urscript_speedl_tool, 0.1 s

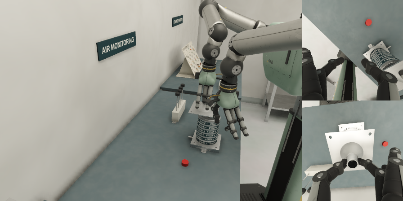R 258 437 920, 0 100 0, -38 0 -93, 18, tips 0 -19 144, 23 89 140, 0 17 146, -23 79 145. L 278 445 713, 1 100 1, -40 -1 92, 40, tips 0 30 145, 23 -98 133, 0 -27 146, -23 -98 133. Base. Camera 681, 0 43 90, 100 1 0

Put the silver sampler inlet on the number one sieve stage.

speedl(in_tool([0.000, 0.000, 0.000, 0.00, 0.00, 0.00]), a=5) # right
rq_move(248) # right
set_thumb([0.000, 0.000, 0.000]) # right
set_index([0.000, 0.000, 0.000]) # right
set_middle([0.000, 0.000, 0.000]) # right
set_ring([0.000, 0.000, 0.000]) # right
speedl(in_tool([0.000, 0.000, 0.000, 0.00, 0.00, 0.00]), a=5) # left
rq_move(175) # left
set_thumb([0.000, 0.000, 0.000]) # left
set_index([0.000, 0.000, 0.000]) # left
set_middle([0.000, 0.000, 0.000]) # left
set_ring([0.000, 0.000, 0.000]) # left
set_base([0.000, 0.000, 0.00])
